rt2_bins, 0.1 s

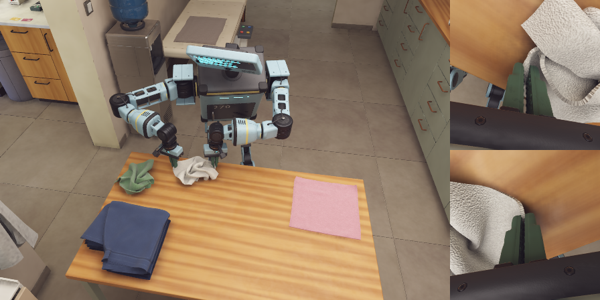R 417 -313 826, 5 6 -100, -56 -82 -8, 3. L 431 -113 826, 3 -7 -100, 10 -99 7, 5. Base. Camera 1584 -149 2033, -72 6 -69, 8 100 0

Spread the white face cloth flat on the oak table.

0 128 128 137 127 126 117 255 130 128 138 129 126 140 239 128 128 128
